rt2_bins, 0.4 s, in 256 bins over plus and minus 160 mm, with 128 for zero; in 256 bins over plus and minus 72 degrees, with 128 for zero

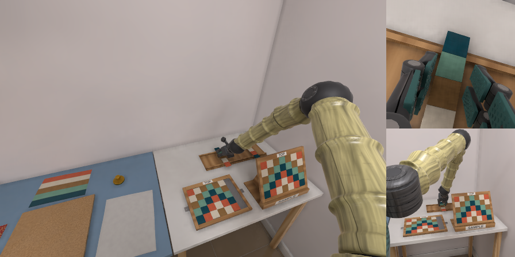R 955 -236 47, 62 17 -77, 27 -96 1, 45. Base. Camera 139 -4 802, 83 -3 -56, -4 -100 0

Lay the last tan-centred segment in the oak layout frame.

0 129 128 126 128 128 128 152 128 128 128
